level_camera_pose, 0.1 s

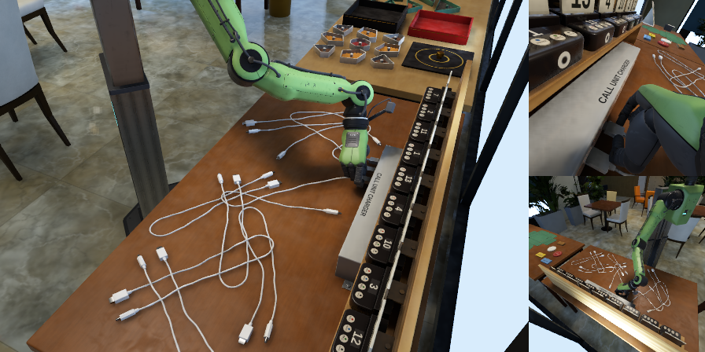R 260 712 809, 26 96 -9, -40 3 -92, 5, tips 14 33 106, 18 61 109, 7 45 63, -10 43 55. Base. Camera 1536, 0 65 76, 100 -1 0
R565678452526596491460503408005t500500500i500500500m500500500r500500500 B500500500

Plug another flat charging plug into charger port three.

R568678452527596492460504408000t505518490i503481488
